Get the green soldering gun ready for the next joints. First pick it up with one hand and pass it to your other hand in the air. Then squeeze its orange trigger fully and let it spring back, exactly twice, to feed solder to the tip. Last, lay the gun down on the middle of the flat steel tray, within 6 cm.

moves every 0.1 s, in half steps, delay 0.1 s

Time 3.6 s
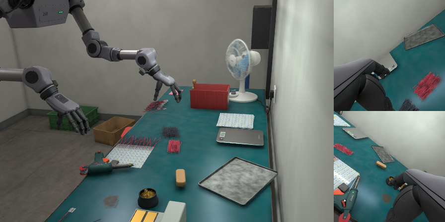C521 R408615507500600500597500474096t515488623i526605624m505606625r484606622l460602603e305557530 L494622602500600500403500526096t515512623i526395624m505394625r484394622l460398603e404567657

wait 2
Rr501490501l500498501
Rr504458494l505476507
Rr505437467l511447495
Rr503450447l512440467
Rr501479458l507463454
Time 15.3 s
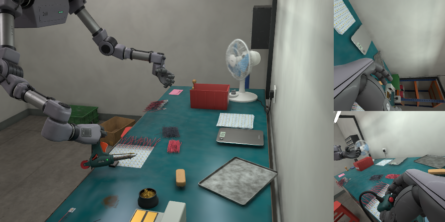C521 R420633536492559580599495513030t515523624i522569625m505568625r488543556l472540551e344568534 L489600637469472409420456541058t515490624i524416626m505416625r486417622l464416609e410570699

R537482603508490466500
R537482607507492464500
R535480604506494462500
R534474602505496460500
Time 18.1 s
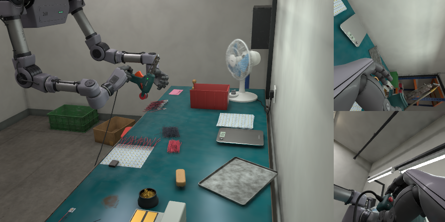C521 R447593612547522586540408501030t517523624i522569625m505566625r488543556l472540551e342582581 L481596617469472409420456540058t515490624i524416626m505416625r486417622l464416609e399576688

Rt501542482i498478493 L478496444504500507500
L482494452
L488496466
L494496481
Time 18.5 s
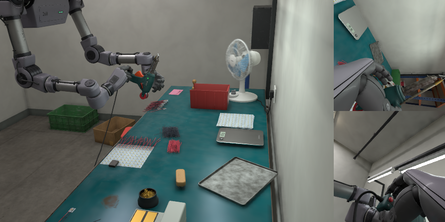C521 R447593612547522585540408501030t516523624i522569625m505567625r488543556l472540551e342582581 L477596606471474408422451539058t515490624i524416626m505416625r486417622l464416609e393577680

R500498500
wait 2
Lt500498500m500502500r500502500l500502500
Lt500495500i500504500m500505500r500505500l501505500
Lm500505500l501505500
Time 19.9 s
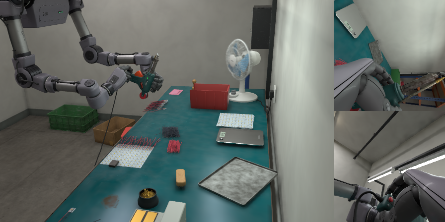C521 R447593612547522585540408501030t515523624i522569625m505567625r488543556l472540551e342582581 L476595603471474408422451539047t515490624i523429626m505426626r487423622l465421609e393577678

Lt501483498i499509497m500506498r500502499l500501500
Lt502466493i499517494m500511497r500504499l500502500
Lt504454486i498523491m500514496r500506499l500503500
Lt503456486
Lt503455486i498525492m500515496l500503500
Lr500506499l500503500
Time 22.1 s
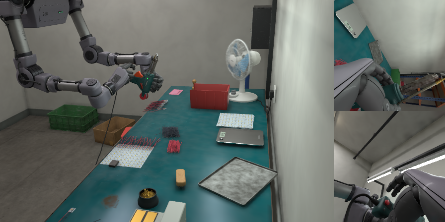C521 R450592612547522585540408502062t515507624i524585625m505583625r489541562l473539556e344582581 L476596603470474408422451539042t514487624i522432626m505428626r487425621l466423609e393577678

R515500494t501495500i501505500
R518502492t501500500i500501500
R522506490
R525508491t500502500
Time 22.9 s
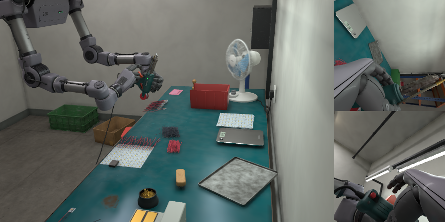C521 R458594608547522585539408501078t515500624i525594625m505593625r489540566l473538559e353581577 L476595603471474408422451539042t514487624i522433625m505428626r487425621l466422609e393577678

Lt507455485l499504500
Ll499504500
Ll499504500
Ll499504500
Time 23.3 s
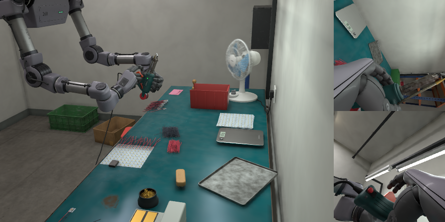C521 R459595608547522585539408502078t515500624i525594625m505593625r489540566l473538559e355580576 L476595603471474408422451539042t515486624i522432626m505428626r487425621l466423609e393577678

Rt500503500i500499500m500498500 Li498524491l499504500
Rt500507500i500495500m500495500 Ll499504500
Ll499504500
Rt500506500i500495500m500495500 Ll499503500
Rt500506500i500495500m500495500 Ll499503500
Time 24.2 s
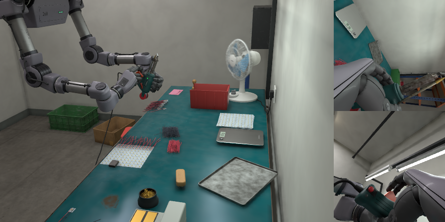C521 R459595608547522585540408502057t515511624i524583625m505583625r489540566l473538559e355580576 L476595603471474408422451539042t515486624i522432626m505428626r487425621l466424609e393577678

Rt500502500i500500499 Ll498504501
Rt501519498i500494500m500493499r500500499l500500499 Ll498504500
Rt503535492i499486498m500484496r500500497l500500497 Ll498502500
Rt504544487i498478497m500478494 Ll498502500
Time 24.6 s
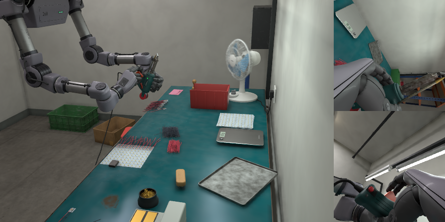C521 R459595608547522585540408502052t515514624i524581625m505581625r489540565l473538559e355580576 L476595603471474408422451539042t516486624i522432626m505428626r487425621l466424609e393577678

Rm500479493r500500497l500500498 Ll498503500
Rt505539486i498479495m500474492r500500497l500500498
Rt505540485l500500498 L498500501500500500500t501457486i498526491l500503500
Rr500500497l500500498
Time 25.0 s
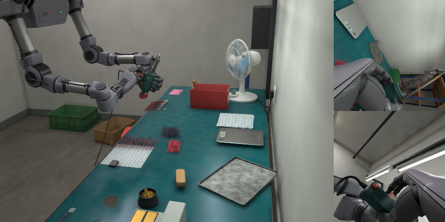C521 R458595608547522586539408502041t514520624i523574625m505578625r489540561l473538555e355580577 L476595603471474408422451539042t518485624i522431626m505427626r487425621l466425609e393577677

Rl500501498
Rt506542484m500476492r500501497l500501498
hold
Rr500501498l500501498
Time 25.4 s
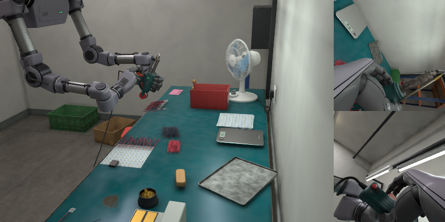C521 R458595608547522586539408502041t514519624i523574625m505577625r488541558l473539553e355580576 L476595603471474408422451539042t517485624i522431626m505427626r487425621l466425609e393577677

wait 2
Rr500501499l500501499 Lt501457485
Rt505534489i499485497m500480494
Rt502514497i500494499m500492498
Rt500499500i500501500m500500501r500499501l500499501
Rm500501500
Ri500501500 Lt500457486
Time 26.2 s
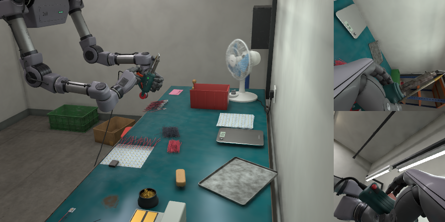C521 R458595608547522586539408502044t513517624i523574625m505578625r488542556l472540551e355580576 L476595603471474408422451539042t517486624i522431626m505427626r487425621l466425609e393577677

Rt500504500i500499500m500500499 L498500501
Rt500503500i500499500m500501500
Rt501500500i500503500m500505500r500499502l500499502
Rt502497500i501507500m500509500r500499505l500499504 Lt504456485i498523491
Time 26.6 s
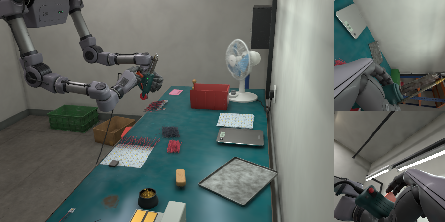C521 R459595608547522585540408502054t513511625i523579625m505581625r488541557l472539552e355580576 L476595603471474408422451539042t514486624i522432626m505427626r487424622l466424609e393577678

Rt502494499i501511499m500512499r500499506l500499505
Rt502493500i501510500m500508500r500499506l500499505
Rt501495500i500504500m500503500r500500504
Rt500499500i500499500m500499500r500500503l500500502
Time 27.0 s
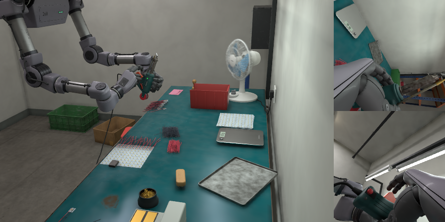C521 R459595608547522585540408502072t515505624i524590625m505593625r489540563l473538557e355580576 L476596603471474408422451539042t513487624i522433625m505428626r487424621l466424609e392577678

Rm500497500l500500501 Lt506455485i498522492l501504500
Rm500497500l500500501
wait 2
Rt499503500i500497500m500499500
Rt499506500i499494500m500495500
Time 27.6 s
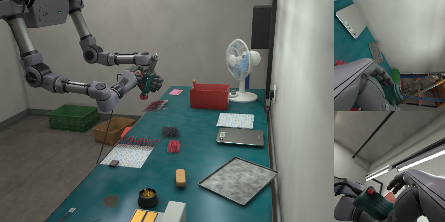C521 R459595608547522585540408502071t516504624i524589625m505590625r489540566l473538559e355580576 L476595603471474408422451539042t513487624i522433625m505428626r487424621l466424609e392577678

Ri499494500 Lt507455485
Rt500506500i499494500m500495500
Rt501500500i499495500m500495500
Rt500499500i499495500m500495500
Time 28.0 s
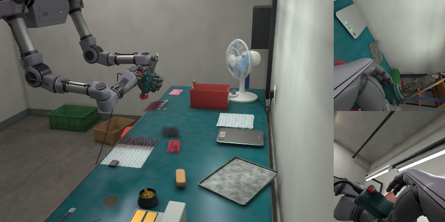C521 R459595608547522585540408502059t515509624i524582625m505584625r489540566l473538559e355580576 L476595603471474408422451539042t514487624i522433625m505428626r487425621l466424609e392577678

Ri500500501m500495500
Ri500501500m500495500
Rt500502500i500499500m500499500
Rt501517499i499491499m500493498r500500499l500500499
Rt502534495i499483498m500486496r500500497l500500497
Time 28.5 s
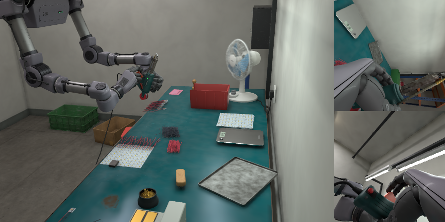C521 R459595608547522585539408502058t515508624i524581625m505580626r489540566l473538559e355580576 L476595603471474408422452539042t514487624i522433625m505428626r487425621l466424609e392577678

Rt504545488i498477496m500479493
Rm500480494r500500497l500500498
Rt505541485i498478494m500475491r500500497l500500498
Rm500474492l500500498
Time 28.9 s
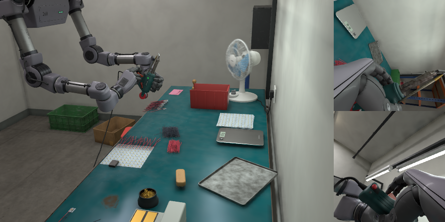C521 R458595608547522586539408502042t514518624i523574625m505577625r489540563l473538556e354580577 L476595603471474408422451539042t517486624i522431626m505427626r487425621l466425609e393577677

Rr500500497l500500498
Rl500501498
Rm500476491r500501497l500501498
hold
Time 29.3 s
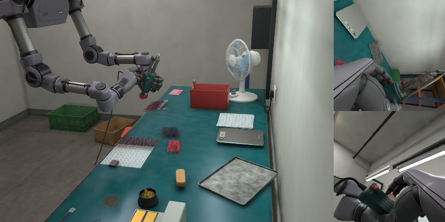C521 R458595608547522586539408502042t514517624i523572625m505575625r489540559l473538554e355580576 L476595603471474408422451539042t517486624i522431626m505427626r487425621l466425609e393577677

Ri498480494r500501498l500501498
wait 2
Rt503525494i499489497m500486496r500501500
Rt500502500i500499500m500498500r500500501l500500501
Rt500499500i500501500m500501500
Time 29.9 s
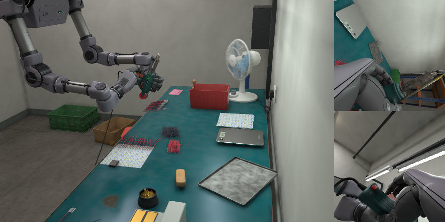C521 R458595608547522586539408502042t514516624i523572625m505575625r488542557l472539551e355580576 L476595603471474408422451539042t517486624i522431626m505427626r487425621l466425609e393577677

Rr500499500
Rt500502500i500499500m500501500
Rt500503500i500498500
Rt500501500i500501500m500503500
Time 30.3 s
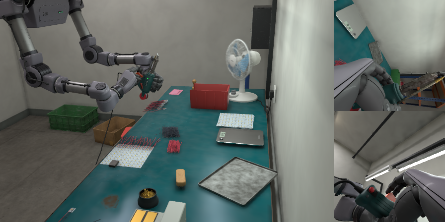C521 R459595608547522585539408502052t514510625i523577626m505579626r488541557l472539552e355580576 L476595603471474408422452539042t515486624i522432625m505427626r487425622l466424609e392577678

Rt501499499i500505499m500507499r500499504l500499503
Rt501496499i501509499m500511499r500499506l500499504
Rt501493499i501512499m500514499r500499506l500499505
Rt500493500i501510500m500508500r500500505l500499504
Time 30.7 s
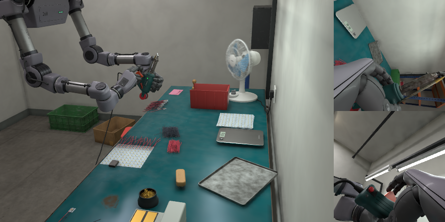C521 R459595608547522585540408502064t515508624i524585625m505588625r489540562l473538556e355580576 L476595603471474408422452539042t515486624i522432625m505427626r487425622l466424609e392577678

Rt500496500i500503500m500501500
Rt500499501l500500502
Rm500497501r500500501l500500501
R498498492m500498500
R492496477t500501500i500499501m500499500
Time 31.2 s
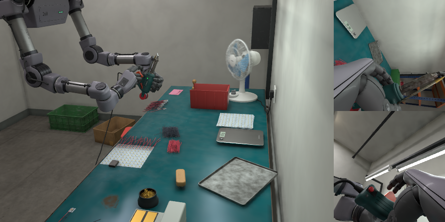C521 R459595608547522585540408502074t515502624i525591625m505591625r489540565l473538559e355580576 L476595603471474408422451539042t515486624i522432625m505427626r487425622l466424609e392577678

R483492457
R476488438
R480474424498500497500
R492456420493500492500
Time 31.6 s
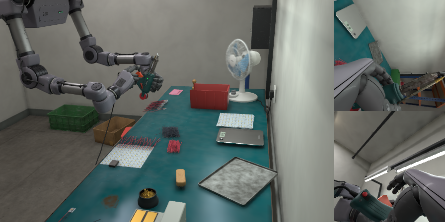C521 R456593600547522585540408502072t515503624i524590626m505590625r489540566l473538559e351580570 L476595603471474408422451539042t515486624i522432625m505427626r487425622l466424609e392577678

R510436428489500485500
R526422444488500479500
R535412460487498477500
R538406465485498477500
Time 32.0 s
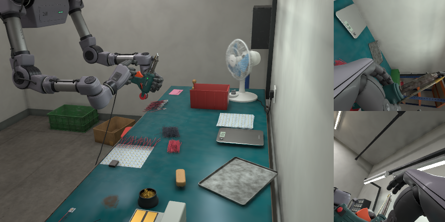C521 R457582585549523584531405508072t515503624i524590626m505590625r489540566l473538559e351578558 L476595603471474408422451539042t515486624i522432625m505427626r487425622l466424609e392577678

R534406467484500475500
R531404469484500475500
R527402471485500477500
R524400473484500475500
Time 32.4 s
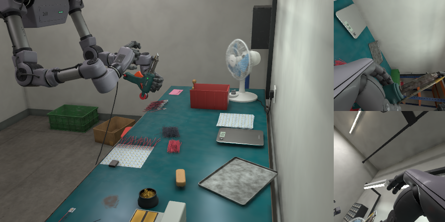C521 R464562578553524582514403519072t515503624i524590626m505590625r489540566l473538559e359573550 L476595603471474408422451539042t515486624i522432625m505427626r487425622l466424609e392577678

R519402476484500475500
R513400479484500475500
R512402480485502477500
R506408483487502477500
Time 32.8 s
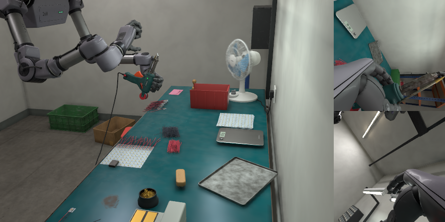C521 R468542573557524579497405531072t515503624i524590626m505590625r489540566l473538559e367567542 L476595603471474408422451539042t515486624i522432625m505427626r487425622l466424609e392577678

R504420486489500481500
R501438490489500485500
R501460493492500491500
R501480497497500495500
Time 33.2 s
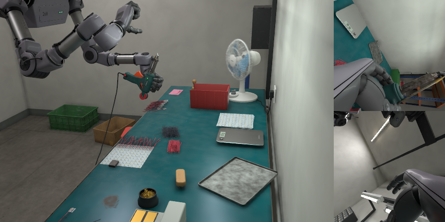C521 R469525569560524576485410540072t515503624i524590626m505590625r489540566l473538559e372561537 L476595603471474408422451539042t515486624i522432625m505427626r487425622l466424609e392577678

R500496500
hold
hold
B502499498
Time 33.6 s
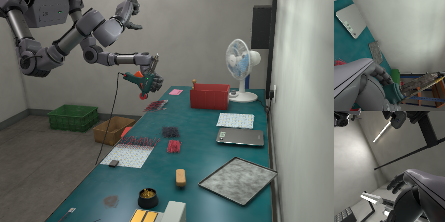C521 R469523569561523576483411541072t515503624i524590626m505590625r489540566l473538559e373560536 L476595603471474408422451539042t515486624i522432625m505427626r487425622l466424609e392577678

B508496490
B516491477
B526485463
B535480451
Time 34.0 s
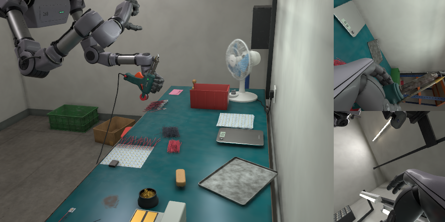C521 R469523564563523574484410541072t515503624i524590626m505590625r489540566l473538559e372560533 L477596598468474409423451541042t515486624i522432625m505427626r487425621l466424609e396577674

B542476441
B548471431
R500498497 B552468425
B555466421
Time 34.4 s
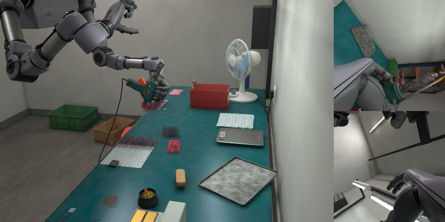C521 R469523530574523563491410544072t515503624i524590626m505590625r489540566l473538559e368560515 L482595562454474415430451553042t515486624i522432625m505427626r487425621l466424609e414577651

B556466420
B556466421
B554467423
B551469428
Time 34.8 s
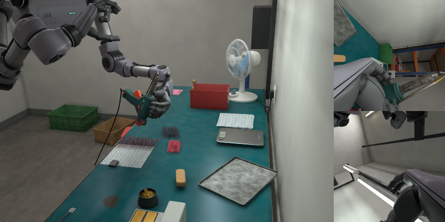C521 R458523484586523545501411545072t515503624i524590626m505590625r489540566l473538559e357560493 L479595513436474428444451567042t515486624i522432625m505427626r487425621l466424609e433577614

B545473436
R501502503 B538478445
B530483457
B521488469
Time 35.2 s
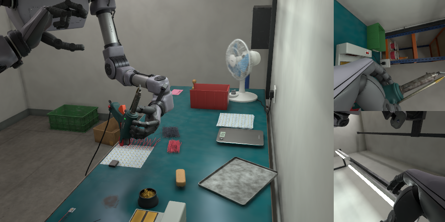C521 R442522448593523528509411544072t515503624i524590626m505590625r489540566l473538559e344560476 L468595472424473441458452577042t515486624i522432625m505427626r487425621l466424609e442577581

B513493482
hold
hold
hold
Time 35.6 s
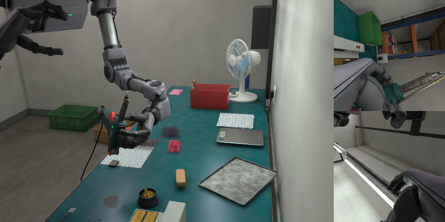C521 R435522437595523522512411543072t515503624i524590626m505590625r489540566l473538559e339560471 L462595459420473446463452579042t515486624i522432625m505427626r487425621l466424609e443577570

hold
hold
hold
hold
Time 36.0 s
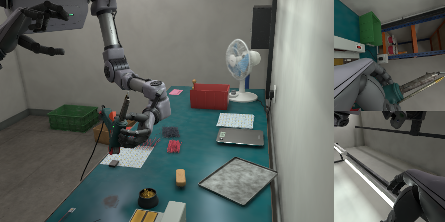C521 R436523438595523522512411543072t515503624i524590626m505590625r489540566l473538559e340560471 L462595460420474446463451579042t515486624i522432625m505427626r487425621l466424609e443577571

L500500500500500500500
L502500501
L516500504501498498500
L534498507500496494500
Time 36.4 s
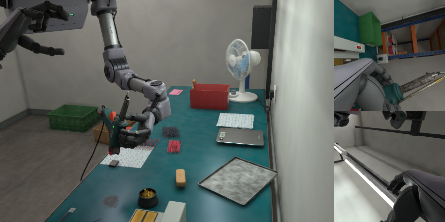C521 R436523438595523522512411543072t515503624i524590626m505590625r489540566l473538559e340560471 L462596460420474446462452579042t515486624i522432625m505427626r487425621l466424609e443577570

L559494515500492489500
L578492521499490487500
L593490527500486485500
L602486531501486483500
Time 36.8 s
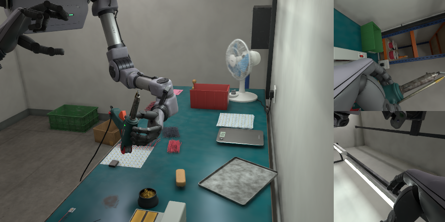C521 R436523438595523522512411543072t515503624i524590626m505590625r489540566l473538559e340560471 L473595463421479442455455577042t515486624i522432625m505427626r487425622l466424609e449577573

L603478534499486482500
L605474535499486482500
L604470536499484482500
L601468538499484482500
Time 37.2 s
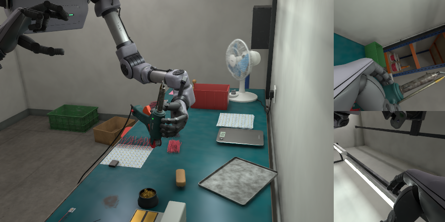C521 R436523438595523522512411543072t515503624i524590626m505590625r489540566l473538559e339560471 L494592470425488435442463573042t515486624i522432625m505427626r487425622l466424609e461574579

L600464537499484482500
L599460539499486482500
L594454539499486482500
L595452543499486480500
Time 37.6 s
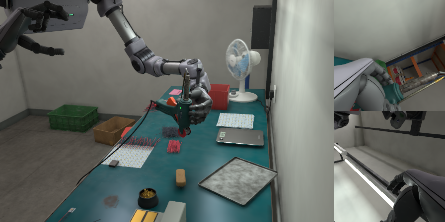C521 R436523438595523522512411543072t515503624i524590626m505590625r489540566l473538559e340560471 L515585477432497427430472566042t515486624i522432625m505427626r487425622l466424609e472570586

L589450541499486482500
L588446543499486482500
L586440544497486481500
L583440545497486481500
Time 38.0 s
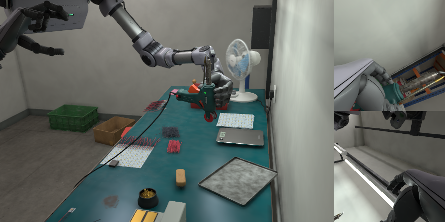C521 R436523438595523522512411543072t515503624i524590626m505590625r489540566l473538559e339560471 L534575486440505420421483559042t515486624i522432625m505427626r487425622l466424609e482564593

L580436546499486482500
L578432547499486482500
L574430546497486481500
L572430547497488481500
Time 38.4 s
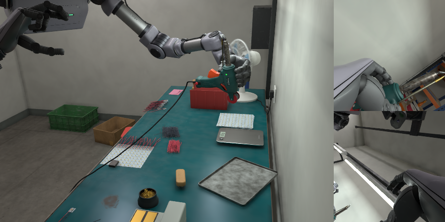C521 R436523438595523522512411543072t515503624i524590626m505590625r489540566l473538559e339560471 L551562495449511415414495551042t515486624i522432625m505427626r487425622l466425609e491557600

L563430546499488482500
L558430543498488484500
L546442536499490487500
L534458527499492491500
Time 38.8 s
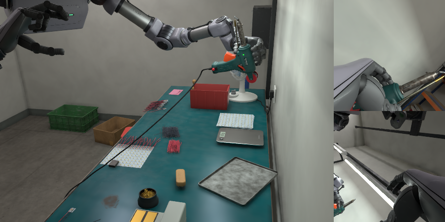C521 R436523438595523522512410543072t515503624i524590626m505590625r489540566l473538559e340560471 L565548504459516410410508543042t515486624i522432625m505428626r487425622l466425609e497548607

L518476514500496496500
L507490505
Lt504456486i498522493m500515495r500507498
hold
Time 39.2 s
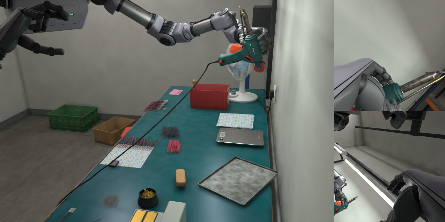C521 R436523438595523522512411543072t515503624i524590626m505590625r489540566l473538559e340560471 L570542508463517409409512540042t516486624i522432625m505428626r487425622l466425609e499545609

hold
hold
L500500500
R500506500 L500504500
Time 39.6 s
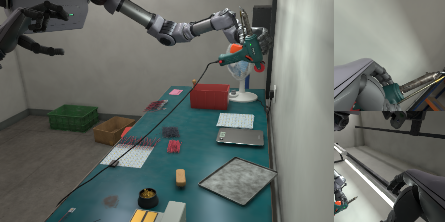C521 R436523438595523522512411543072t515503624i524590626m505590625r489540566l473538559e340560471 L570542508463517409409512540042t515486624i522432626m505428626r487425621l466425609e499545609

R500514500e500514500 L500512500e500512500
R500522500e500524500 L502520501e502522501
R500528500e501532498 L502528501t504455485r500506499e502532501
R500532500e501536498 L502532501e502534501
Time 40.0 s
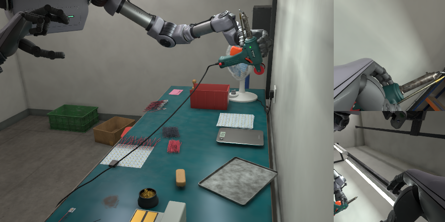C521 R436525438595523522512410543072t515503624i524590626m505590625r489540566l473538559e339562471 L570545508462517409409512540042t515486624i522432626m505428626r487425621l466425609e499548609

R502542501e500542500 L500542500e500542500
R500550500e501544503 L500548500e500544500
R500554500e501546503 L500552500e498546499
R500548500e499544502 L500548500e500544500
